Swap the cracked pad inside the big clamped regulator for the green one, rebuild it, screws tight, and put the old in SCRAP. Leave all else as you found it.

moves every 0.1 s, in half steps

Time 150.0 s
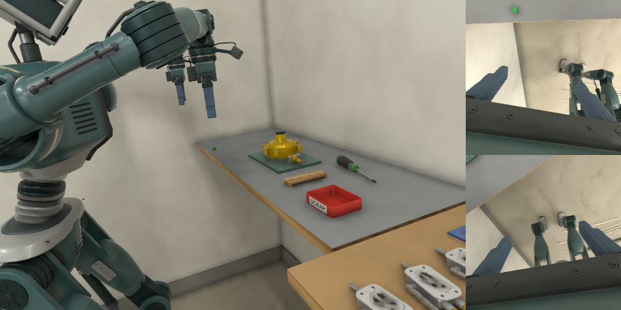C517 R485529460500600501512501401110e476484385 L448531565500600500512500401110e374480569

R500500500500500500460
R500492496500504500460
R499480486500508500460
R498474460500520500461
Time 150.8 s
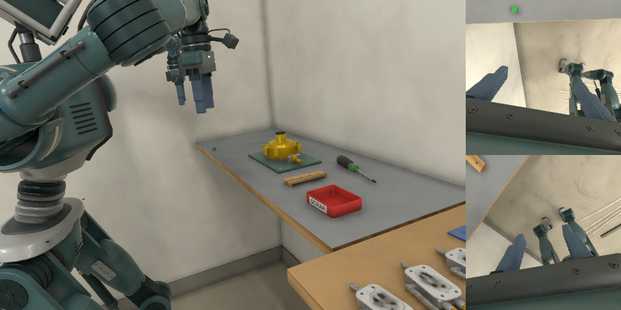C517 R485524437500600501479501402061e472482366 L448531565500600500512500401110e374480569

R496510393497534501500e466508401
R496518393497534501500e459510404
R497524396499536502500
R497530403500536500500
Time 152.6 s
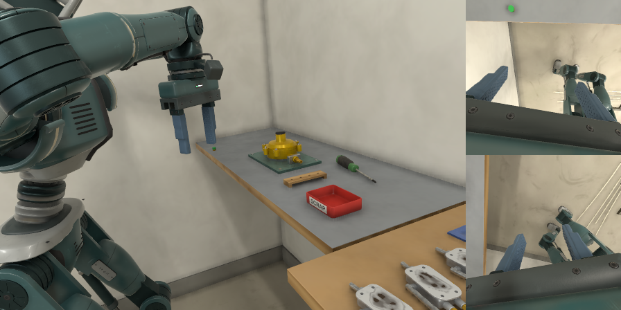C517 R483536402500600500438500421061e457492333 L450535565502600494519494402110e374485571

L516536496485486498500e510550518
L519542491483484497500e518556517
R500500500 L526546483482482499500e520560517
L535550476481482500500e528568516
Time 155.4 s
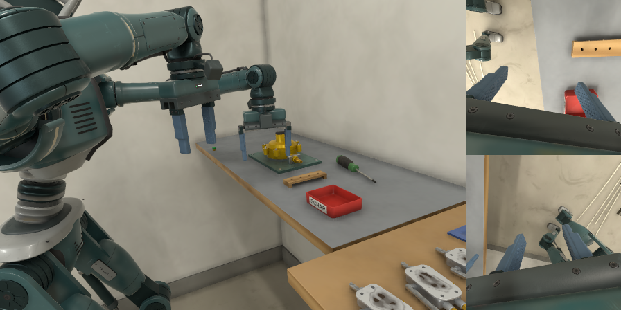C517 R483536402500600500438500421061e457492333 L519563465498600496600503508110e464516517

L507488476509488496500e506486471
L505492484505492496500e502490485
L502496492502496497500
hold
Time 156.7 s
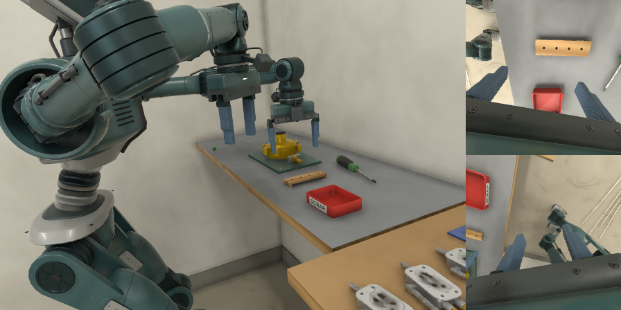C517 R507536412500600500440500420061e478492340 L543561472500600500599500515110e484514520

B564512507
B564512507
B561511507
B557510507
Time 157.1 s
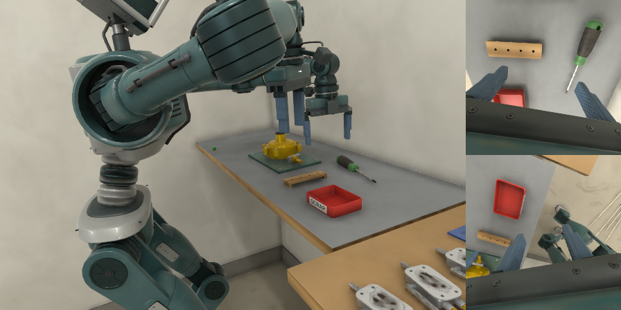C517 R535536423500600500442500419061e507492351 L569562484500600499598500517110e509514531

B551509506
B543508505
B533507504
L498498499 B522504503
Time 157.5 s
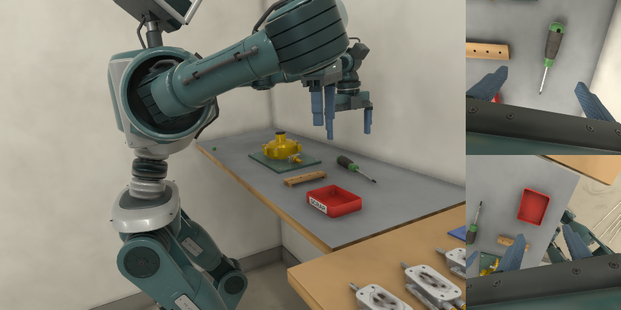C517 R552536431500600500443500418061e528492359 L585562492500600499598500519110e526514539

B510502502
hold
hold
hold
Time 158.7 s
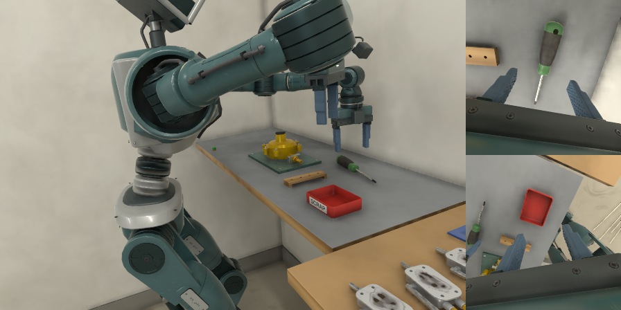C517 R553536431500600500443500418061e530492360 L587575493500600500598500520077e528520539

L506568499
L501556498501500498500
L500546500
L500536500
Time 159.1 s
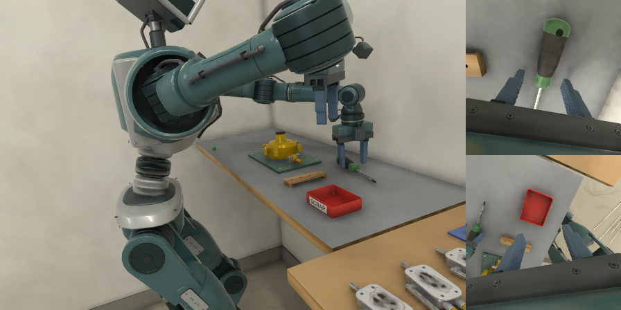C517 R553536431500600500443500418061e530492360 L588587493500600500598500520060e527526537

L500528500
L500516500
hold
hold
hold
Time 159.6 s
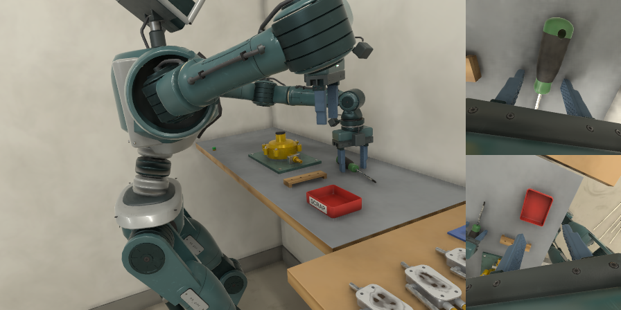C517 R553536431500600500443500418061e530492360 L588589493500600500598500520060e527528536

L500500500500500500460
L500500500500500500460
L500500500500500500460
L500500500500500500460
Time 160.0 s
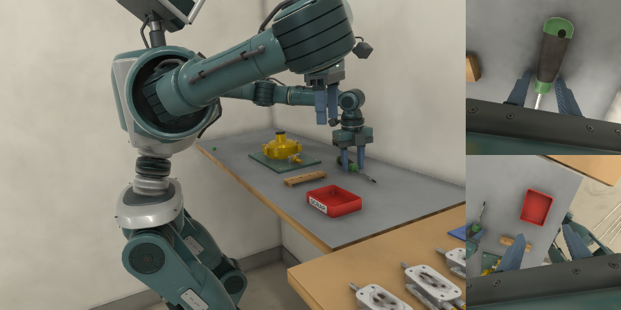C517 R553536431500600500443500418061e530492360 L588589493500600500598500520036e527528536

L500500500500500500460
hold
hold
hold
L500492500e503488502
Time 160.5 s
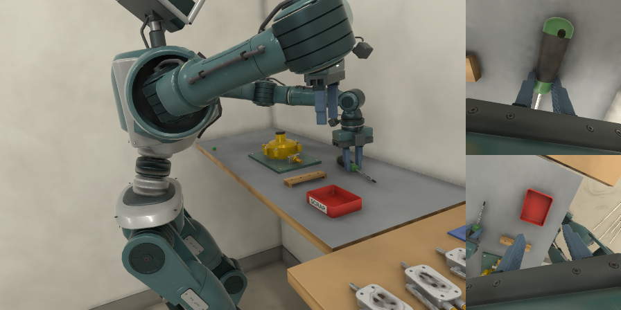C517 R553536431500600500443500418061e530492360 L588589493500600500598500520026e527528536

L497478501
L491456503500504500500
L479432505499510502500
L467416507499514502500
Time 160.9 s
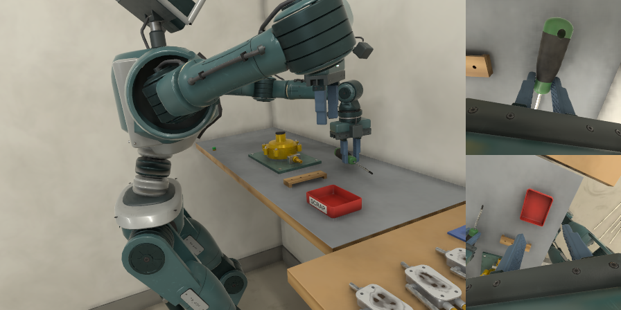C517 R553536431500600500443500418061e530492360 L585581493500600500599500517026e527523540

L457412510500514500500
L450414510500514500500
L446416512502514501500e486462546
L447428510501514503500e487464537
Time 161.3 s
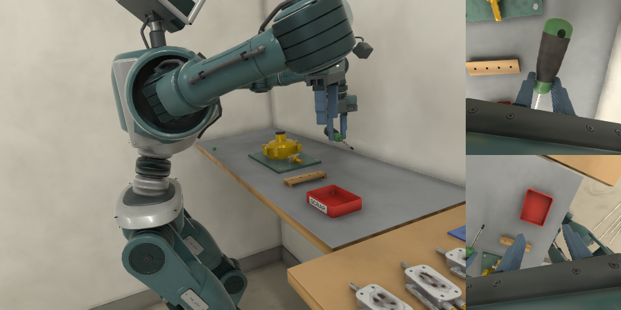C517 R553536431500600500443500418061e530492360 L575562495501600500600499506026e525516551

L453446509499516502500e487474534
L464472507499514502500
L477496506502508501500
L490506501
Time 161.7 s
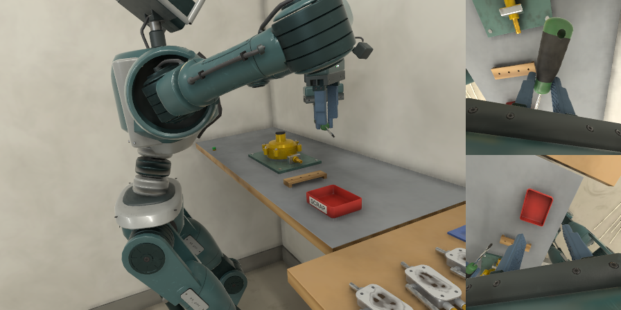C517 R553536431500600500443500418061e530492360 L567555497500600500600500496026e523513556

L497506501499502502500
L500502500
L500500500500500500500
hold
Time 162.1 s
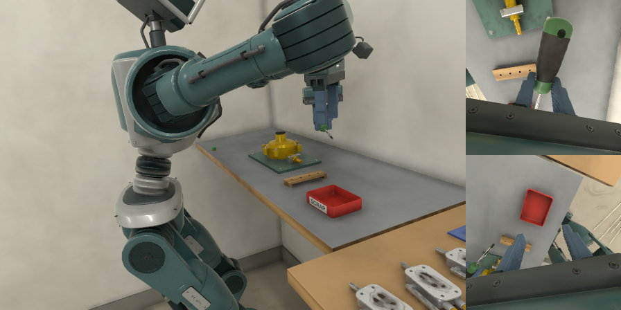C517 R553536431500600500443500418061e530491360 L567556497500600500600500496026e522513556

hold
B500501504
B503502517
B506505535
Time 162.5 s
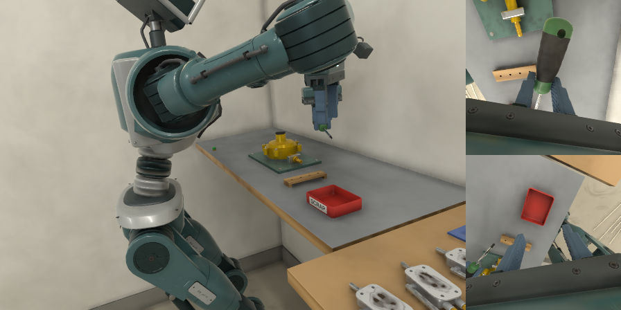C517 R554536433500600500445500417061e533492362 L566555499500600500600500498026e521513558

B509508550
B510509560
B511510564
B510510562
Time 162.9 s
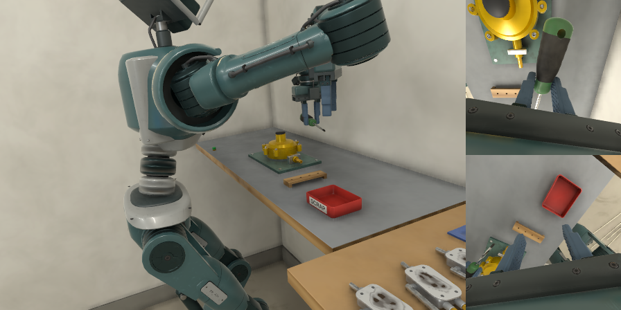C517 R561536456500600500460500409061e552491382 L562556523500600500599500515026e507513573

B509508552
B507505539
B504503521
hold
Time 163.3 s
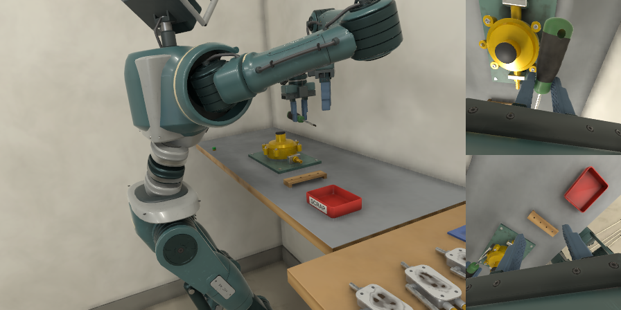C517 R564536473500600500471500404061e564491398 L556556540500600500596500527026e496513583

hold
hold
hold
hold
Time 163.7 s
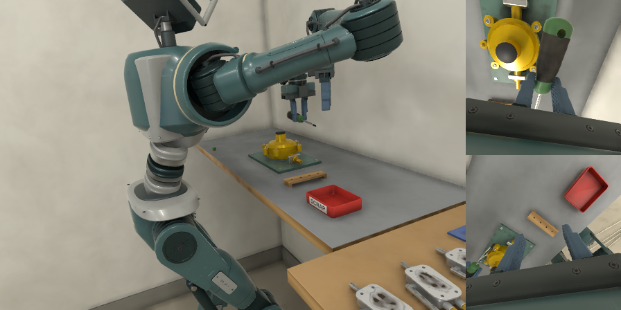C517 R563536473500600500471500404061e564491398 L556556539500600500596500526026e496513582

hold
hold
L497492500503510500500
R500498500 L494484499508524501500
R494488502501500504500 L488480497516544500500
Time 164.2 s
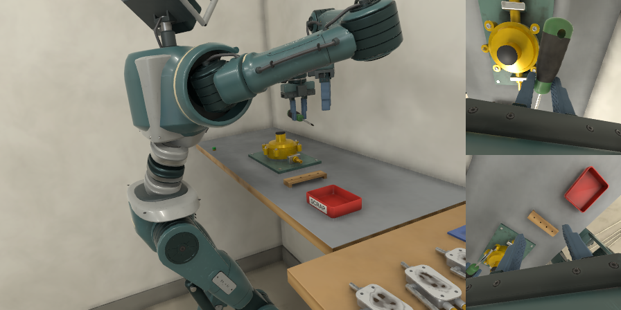C517 R563536473500600500471500404061e564491398 L556555539500600502598500521026e497512582

R488476507502500509500e501498502 L482480496521562501500e505470496
R471460528507500522500e505490519 L481480495523570497500e498452501
R457446552513500539500e510488535 L478480492523574497500e494454505
R465446576513500546500e516492556 L477482490522572493500e490470510
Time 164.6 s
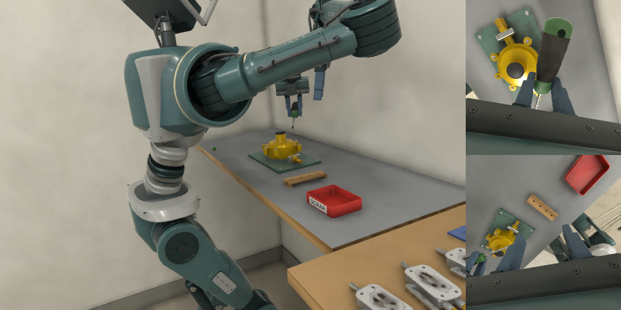C517 R558527479483598505471500404061e565490402 L551550538506598518595500468026e496503582

R481454592513500546500e520500574 L476484489520572490500e484482518
R495462601513500543500e520506584 L476484486519572485500e478484520
R506470602514500540500e517512589 L475484481518572484500e473486524
R515478600513500539500e512518593 L477484480514572482500e468490528
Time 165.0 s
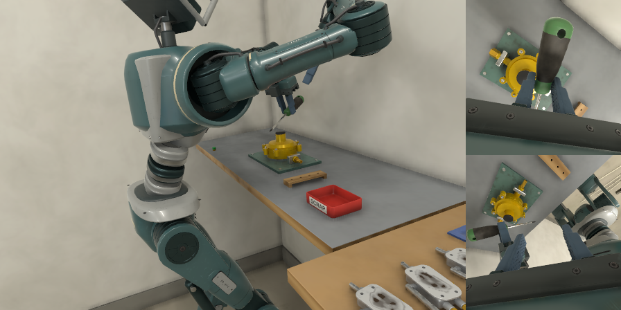C517 R556519497456589513471499404061e569490420 L547547535525594524569500428026e492500586

R521484598513500539500 L481482479511572481500
R520496584512500534500 L483482478508572478500e456514535
R516504566511502527500 L483484475507572477500
R508508539507502515500 L489484476503572475500
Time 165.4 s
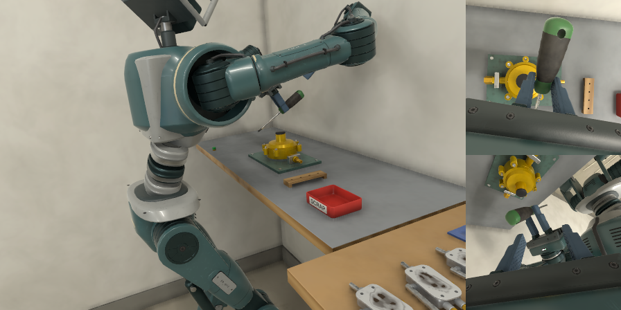C517 R560517518432571520471500404061e570496438 L542543530552585508515500401026e482502593

R500508516502500506500 L493482475500568477500
R498506504 L498480481498556481500
L503482485497538487500
R500500500 L504490492498520494500
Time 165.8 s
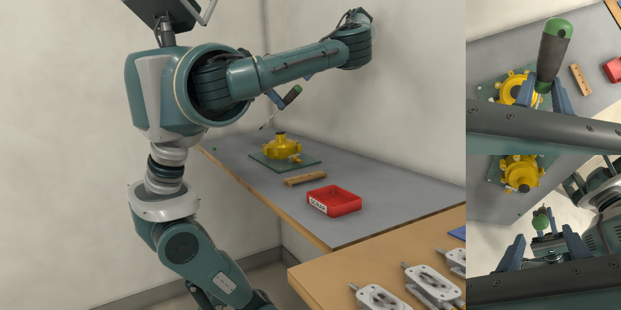C517 R560518520430568521471500404061e570497441 L542539526561577483474500404026e471506600

L502496496
hold
hold
R491510502
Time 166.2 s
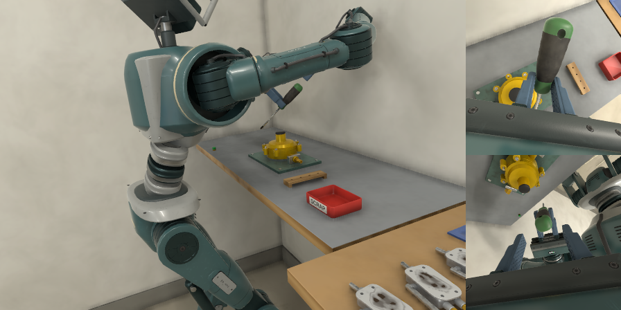C517 R560518520430569521471500404061e570497441 L542539525561577481471500404026e471506600

R481522505 L501500502502500499500
R471532508
R467536510
R466538512
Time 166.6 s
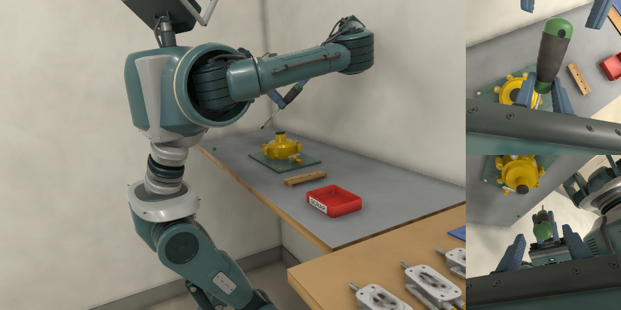C517 R554524522430569521471500404061e570501439 L542539526562577482471500404026e471506600

R465536510
R466534509
R469532509
R473526508e500504497
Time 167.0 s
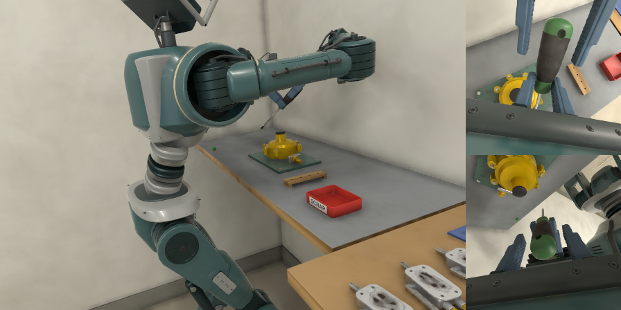C517 R547532524430569521471500404061e571504439 L542539525562577482471500404026e471506600

R479518506
R490508503
hold
hold
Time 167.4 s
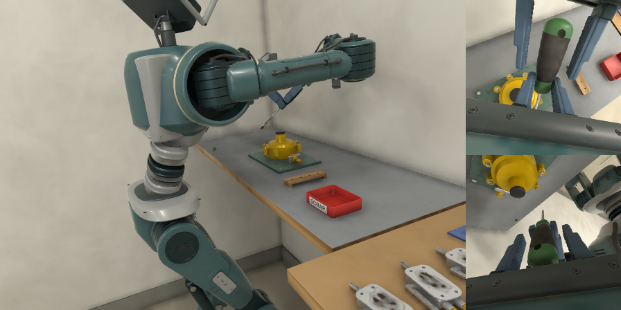C517 R544534525430569521471500404061e571504439 L542539525562577482471500404026e471506600

R500500500500500500460
R500500500500500500460
R500500500500500500460
R500500500500500500460
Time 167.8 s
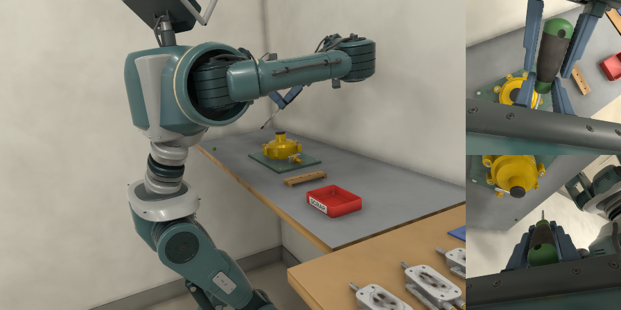C517 R544534525430569521471500404036e571504439 L542539525562577482471500404026e471506600

R500500500500500500460
hold
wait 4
L499500498500500500524
hold
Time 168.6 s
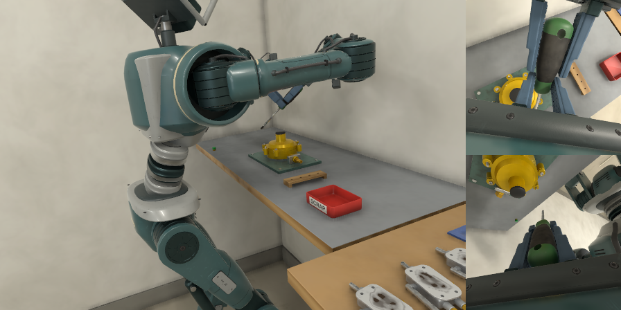C517 R544534525430569521471500404033e571504439 L542539525562577482471500404028e471506600

hold
hold
hold
hold
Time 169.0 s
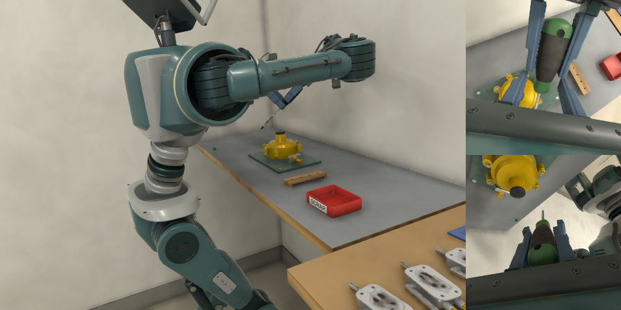C517 R544534525430569521471500404033e571504439 L542539525562577482471500404050e471506600

L494492502
L484480505
L473468511
L465458517500498503500
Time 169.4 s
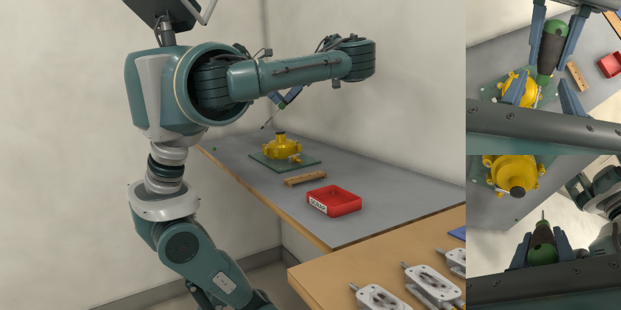C517 R544534525430569521471500404033e571504439 L538534527562577482471500404050e468504601

L463464540502484509500
L463484575503462520500
R495494491498514497500 L463504608504448528500e449484512
R485484474497536492500 L466518628502446529500e439496513
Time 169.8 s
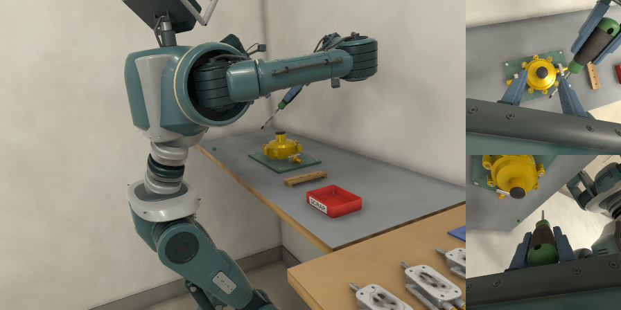C517 R544534524432569523467499406033e571504437 L530531542554584497494500400050e458499603

R472478458493558488500 L470526633499448528500e434506514
R460478453490576485500 L472532629497452525500e441514509
R452480459487582487500 L475534624497456522500e445514508
R451484470487578490500 L478534614495462519500
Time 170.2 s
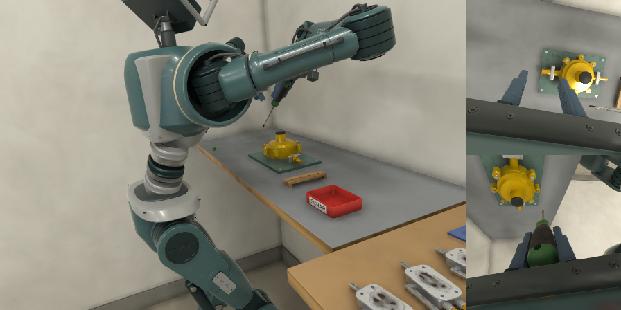C517 R534529514463579550420500440033e568492414 L523538572534593512533500406050e445502606

R453488479485574491500 L480534607494464518500
R456490489483574495500 L481536605494464518500
R461490495483574498500 L481536602492464516500
R462492504482578499500e446390561 L482542606489460519500
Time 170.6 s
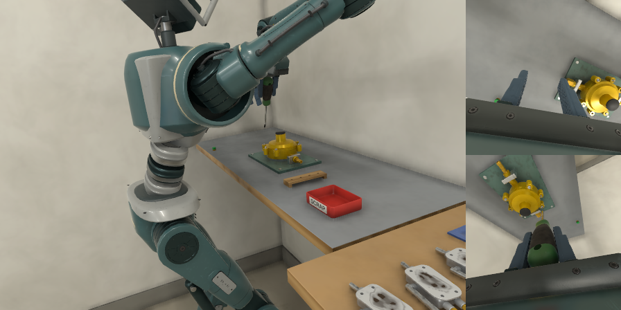C517 R525527512495586551400500491033e561472415 L519545595518598512558499418050e438505606

R464494513481584502500e429388584 L480548610485454520500
R470494521481590505500e420400599 L482554606484452518500
R480496526481592508500e421426600 L484554586484454515500
R489498529483594511500e427450595 L490546559487464513500
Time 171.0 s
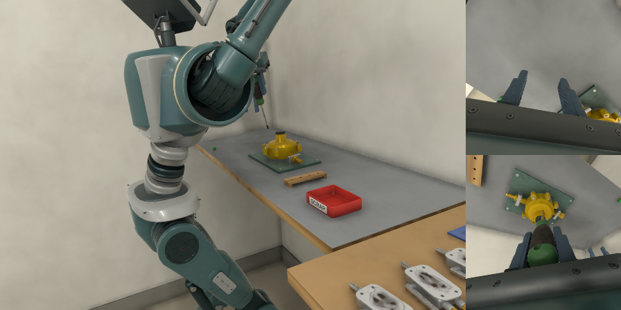C517 R520526517520593531416500554033e544451434 L515557615502600502582499443050e439508606

R499500531486594514500e440472585 L496534531493480508500
R509502531488592517500e457488575 L500518513498492501500
R518504526490592520500 L501508502500498500500
R525504521493592521500
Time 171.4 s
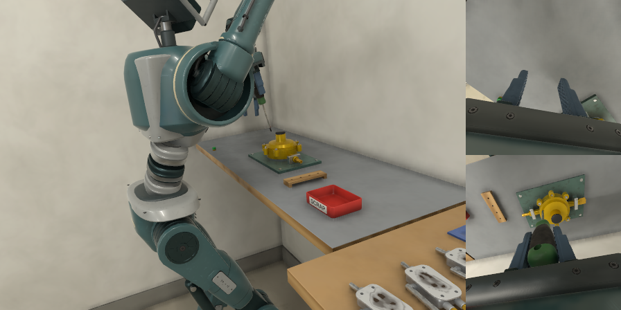C517 R522527523521598507471499596033e535447451 L515560618500600500585500448050e441509606

R531506516498590520500
R533508510500590520500
R532510502505590522500 L500498500
R530514496506584518500
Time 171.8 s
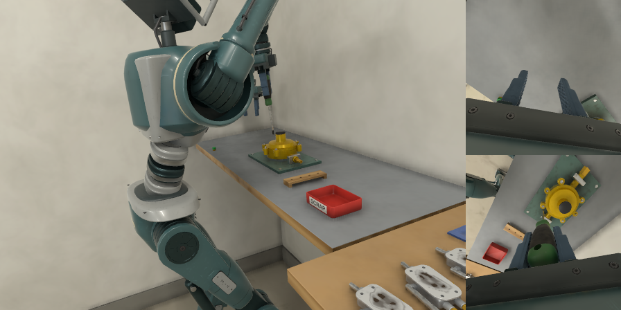C517 R529529525506600498538499592033e536450455 L515560618500600500585500447050e441509606

R525516493507568512500
R515514493506544508500
R506506495504520505500
hold
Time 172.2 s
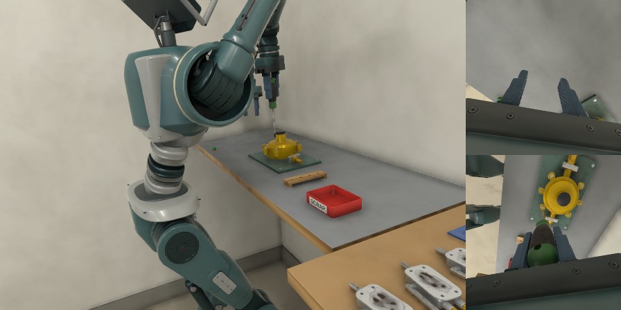C517 R532531523500600501562499578033e537450453 L515560618500600500585500447050e441509606

hold
hold
R498516501499500498500
R498534501
R498544501498500497500
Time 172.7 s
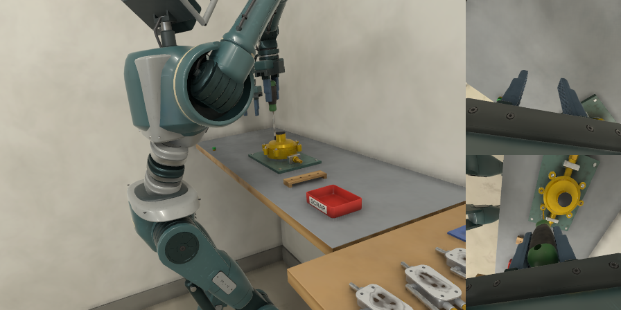C517 R532535524501600500562499578033e538451454 L515560618500600500585500447050e441509606

R498542501
R498534501
R500524500
R500512500
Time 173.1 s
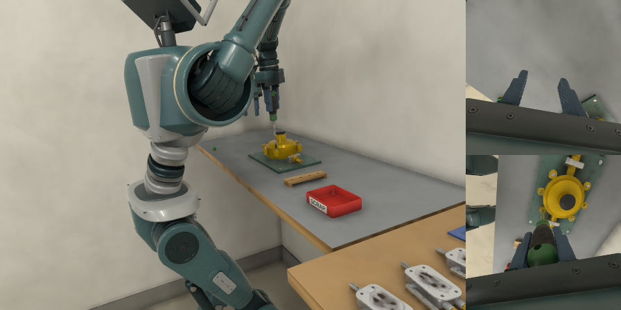C517 R532542524502600499562499578033e538453457 L515560618500600500585500447050e441509606

hold
hold
R500508500500450500500
R500510500500400500500
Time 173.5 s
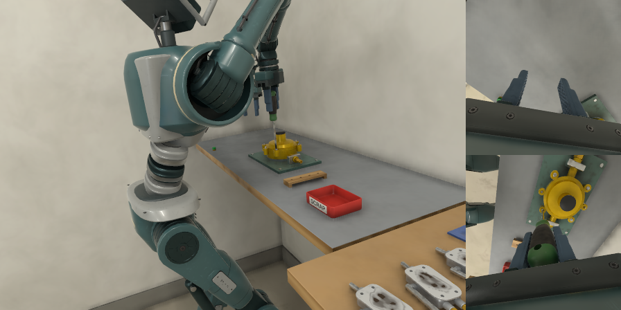C517 R531542524502600499550499586033e539454457 L515560618500600500585500447050e441509606

R502510499498382501500
R503510500500380503500e541536491
R503510500498378501500
R500510500498378501500
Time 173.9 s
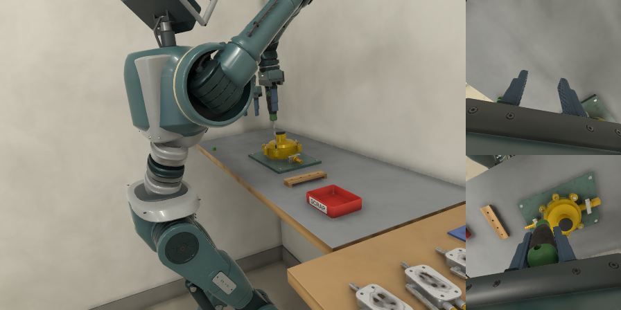C517 R531542524502600501465500594033e548461455 L515560618500600500585500447050e441509606

R500510500498378501500
R502510499500378503500
R502510499500380503500
R502510499500378503500e526538497
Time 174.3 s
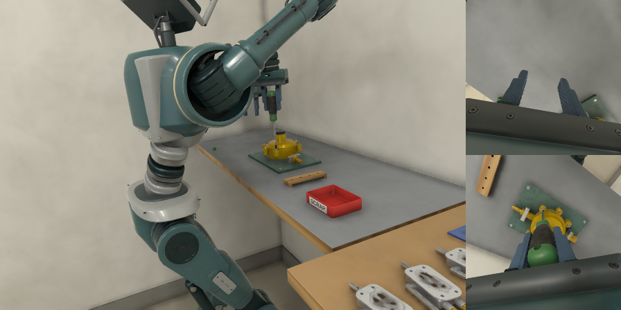C517 R531542524500600501405500531033e555469454 L515560618500600500585500447050e441509606

R500508500498378501500e520534500
R500508500500380500500e521536501
R502508499500380503500e520536500
R502508499500378503500
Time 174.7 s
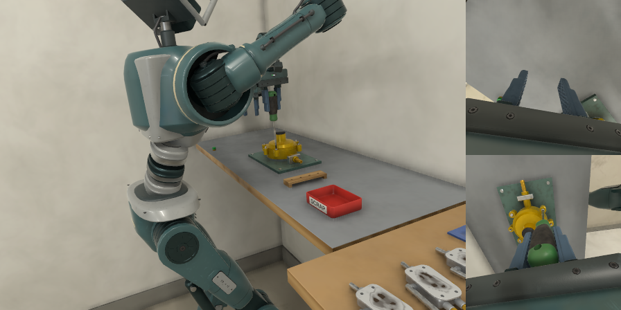C517 R531542524499600501410500455033e559476454 L515560618500600500585500447050e441509606

R502508499498378501500
R500508500498378501500
R502508499498380501500
R502508499498380501500e508524504
